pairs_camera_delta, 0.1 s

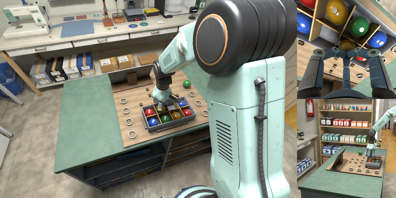R 67 36 741, 2 63 77, -95 25 -18, 4, tips 0 -10 133, 9 5 132, -9 5 133. Base. Camera 1536, 0 -65 -76

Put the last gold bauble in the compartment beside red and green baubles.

position x=+0 y=+8 z=+10 rotation rx=+1.0 ry=+0.0 rz=+0.0 grip=-4 thumb thumb_x=+0 thumb_y=+7 thumb_z=-5 index index_x=-8 index_y=-5 index_z=-6 middle middle_x=+8 middle_y=-7 middle_z=-7
